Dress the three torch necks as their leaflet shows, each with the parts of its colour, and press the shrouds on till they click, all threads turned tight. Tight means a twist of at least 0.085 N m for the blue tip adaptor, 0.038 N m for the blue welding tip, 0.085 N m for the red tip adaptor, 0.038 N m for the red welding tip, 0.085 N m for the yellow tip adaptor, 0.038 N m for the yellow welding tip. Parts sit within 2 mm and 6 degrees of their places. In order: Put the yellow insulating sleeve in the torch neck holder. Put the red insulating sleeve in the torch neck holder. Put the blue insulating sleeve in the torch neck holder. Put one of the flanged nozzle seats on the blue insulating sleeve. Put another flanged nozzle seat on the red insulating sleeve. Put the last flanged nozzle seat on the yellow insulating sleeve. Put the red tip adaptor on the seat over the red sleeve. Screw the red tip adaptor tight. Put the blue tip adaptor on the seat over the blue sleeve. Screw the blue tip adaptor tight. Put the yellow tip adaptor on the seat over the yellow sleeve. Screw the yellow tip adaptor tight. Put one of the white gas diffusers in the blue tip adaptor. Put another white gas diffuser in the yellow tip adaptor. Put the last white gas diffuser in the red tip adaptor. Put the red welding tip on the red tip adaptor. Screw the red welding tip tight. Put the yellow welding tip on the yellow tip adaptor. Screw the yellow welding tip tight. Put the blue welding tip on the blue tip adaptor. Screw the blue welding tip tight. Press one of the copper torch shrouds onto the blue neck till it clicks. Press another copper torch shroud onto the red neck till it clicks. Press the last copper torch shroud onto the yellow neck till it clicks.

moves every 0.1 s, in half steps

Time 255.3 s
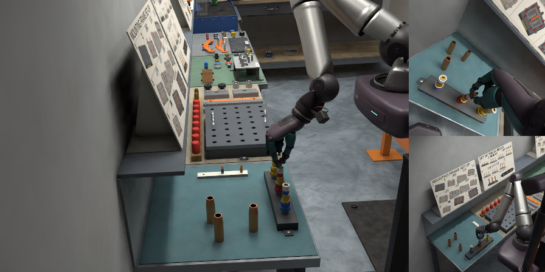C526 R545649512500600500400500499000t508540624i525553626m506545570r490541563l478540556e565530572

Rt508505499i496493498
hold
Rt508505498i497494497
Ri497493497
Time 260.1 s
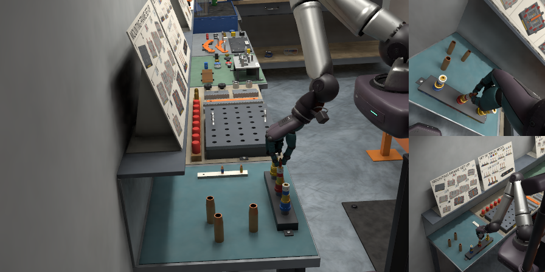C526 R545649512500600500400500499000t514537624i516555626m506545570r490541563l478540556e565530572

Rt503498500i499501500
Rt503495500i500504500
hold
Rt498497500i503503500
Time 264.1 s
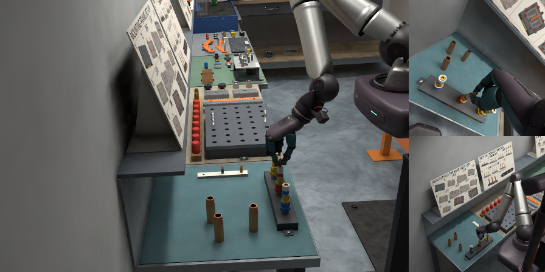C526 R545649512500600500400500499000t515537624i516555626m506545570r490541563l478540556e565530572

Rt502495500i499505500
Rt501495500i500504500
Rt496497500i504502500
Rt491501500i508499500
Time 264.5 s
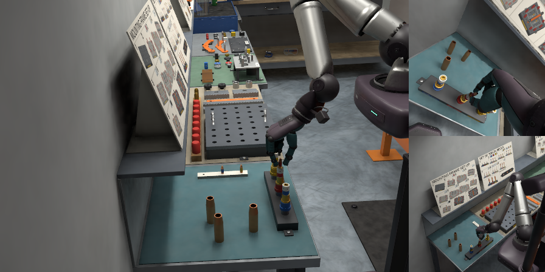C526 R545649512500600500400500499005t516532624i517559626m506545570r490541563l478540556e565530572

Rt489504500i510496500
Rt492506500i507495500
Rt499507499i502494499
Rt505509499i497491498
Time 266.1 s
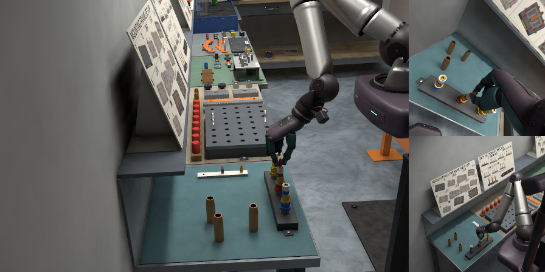C526 R545649512500600500400500499000t515537624i516556626m506545570r490541563l478540556e565530572

Rt502495500i499504500
Rt499496500i502503500
Rt493499500i506501500
Rt489503500i509497500
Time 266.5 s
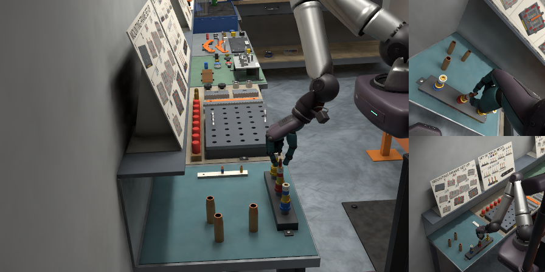C526 R545649512500600500400500499005t516532624i517559626m506545570r490541563l478540556e565530572

Rt489506500i509495500
Rt495507499i504494499
Rt503508499i499492498
Rt508509498i495490497
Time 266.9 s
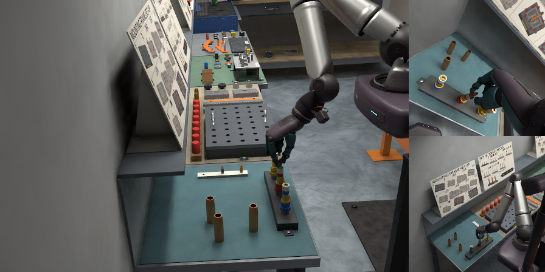C526 R545649512500600500400500499000t506539624i526553625m506545570r490541563l478540556e565530572

Rt510506499i496493498
hold
Ri497494498
Rt508505499
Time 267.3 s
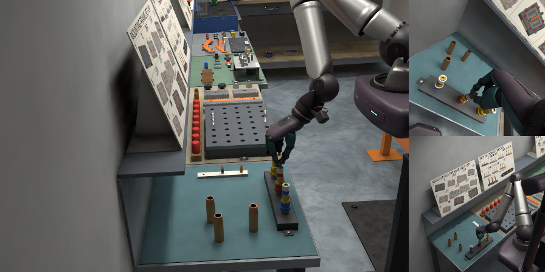C526 R545649512500600500400500499000t509540624i523553626m506545570r490541563l478540556e565530572

Rt508506498i496492497
hold
Rt508508497i497491496
Rt508509497
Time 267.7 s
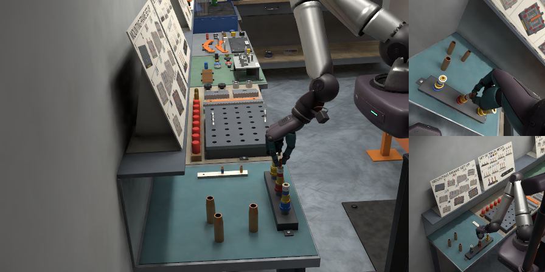C526 R545649512500600500400500499000t512538624i519555626m506545570r490541563l478540556e565530572

hold
Rt504509497i500490497
Rt503505498i500494498
Rt503498499i499501499
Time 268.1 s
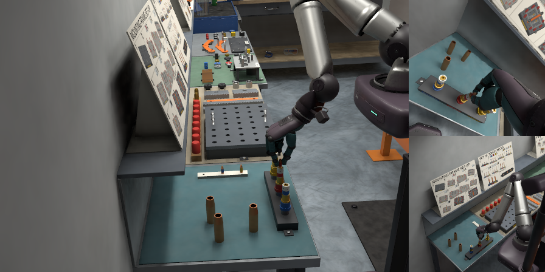C526 R545649512500600500400500499000t514537624i516556626m506545570r490541563l478540556e565530572

Rt503495500i499504500
Ri499504500
Rt501497500
Rt499498500i501502500
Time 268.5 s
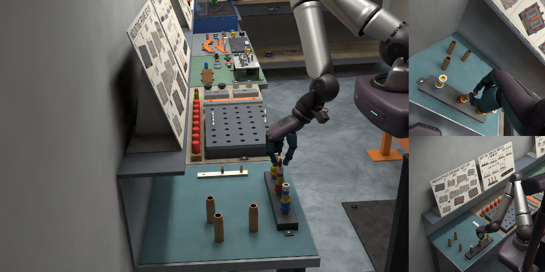C526 R545649512500600500400500499005t517532624i516560626m506545570r490541563l478540556e565530572

Rt498499500
Rt500501500i499500500
Rt499501500i499501499m500499503r500500502l500500501
Rm500499504r500499503l501498503
Ri500499500r500499503l501499504
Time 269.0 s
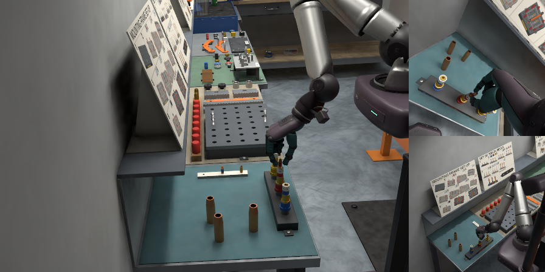C526 R545649512500600500400500499004t516533624i516560625m506544573r490541564l478540557e565530572

Rt499504500i500497500
hold
Ri501495500
Rt500504500i500496500
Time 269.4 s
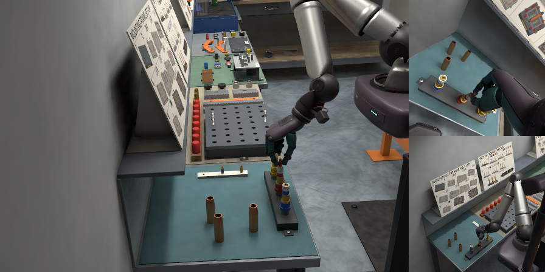C526 R545649512500600500400500499000t515536624i516557626m506544574r490540566l479539560e565530572

Rt501500500i500499500
Rt501504499i501496498m500500499r500500499l500500499
Rt501507497i501494497m500500497r500500497l500500497
hold
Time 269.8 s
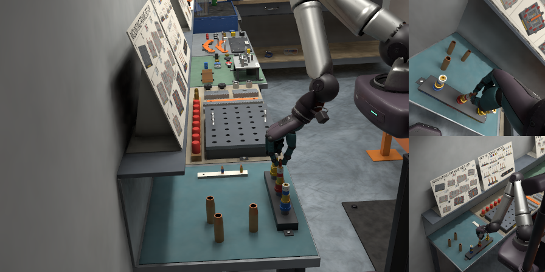C526 R545649512500600500400500499000t515537624i516556625m506544572r490540564l479539558e565530572

Rt501508498i501493498m500500497r500500497
Rm500500497r500500497l501500498
Rm500500497l501501498
Ri501492498m500500497r500500497l500501498
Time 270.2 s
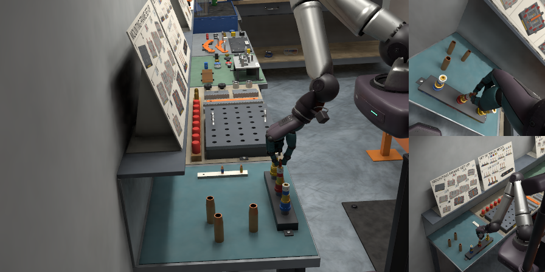C526 R545649512500600500400500499000t515537624i516556625m506544569r491540561l479540555e565530572

Ri501492497m500500497r500500497l500500498
Rm500500497l500500498
Rm500500497r499501498l500501498
hold
Rm500500497r499501498l500501498
hold
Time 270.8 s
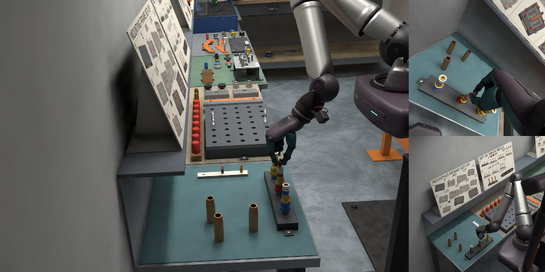C526 R545649512500600500400500499000t515537624i516556625m506544564r490541558l478541552e565530572

hold
Rm500501499r500502499
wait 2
Rm500500501r500499501l500500501
Rt500498500i500502500m500499502r500499502
Rt499495500i500505500m500499503l500499502
Rt497496500i503504500r500499502l501499502
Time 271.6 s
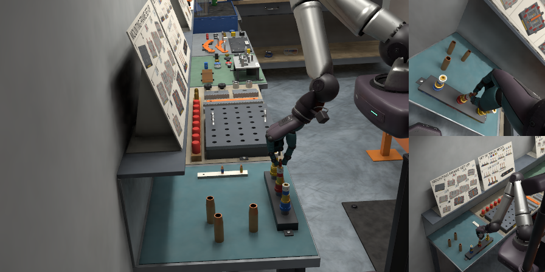C526 R545649512500600500400500499001t515535624i516558625m506545564r490541558l478541552e565530572

Rt493499500i506501500m500500502r500499502l501499502
Rt491503500i509497500m500500502r500499502
Rt492505500i508495500m500500502r500500502l500500502
Rt497506500i503494500m500500502
